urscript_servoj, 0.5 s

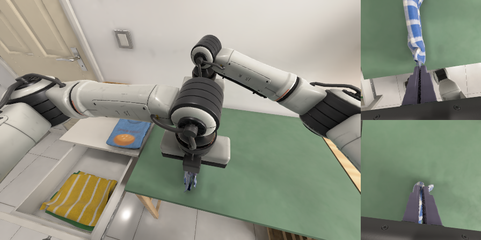R joints 82 17 -72 82 -112 102 72, 553 -82 975, 20 -7 -98, -21 -98 3, 7. L joints 87 8 -81 116 -96 98 95, 317 -35 972, 12 -5 -99, -21 -98 2, 2. Torso joints 369. Base. Head 0 45. Camera 151 0 1341, 71 0 -71, 0 -100 0
servoj([1.4343, 0.2960, -1.2627, 1.4274, -1.9561, 1.7832, 1.2540]) # right
rq_move(241) # right
servoj([1.5220, 0.1410, -1.4150, 2.0276, -1.6751, 1.7146, 1.6532]) # left
rq_move(251) # left
set_torso([0.369])
set_base([0.000, 0.000, 0.0000])
set_head([0.0015, 0.7868])

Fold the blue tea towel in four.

servoj([1.5129, 0.2368, -1.3112, 1.3914, -1.9339, 1.7863, 1.2895]) # right
rq_move(246) # right
servoj([1.5886, 0.2272, -1.3824, 2.0906, -1.6092, 1.6986, 1.6397]) # left
rq_move(255) # left
set_base([0.000, 0.000, 0.0001])
set_head([0.0015, 0.7856])
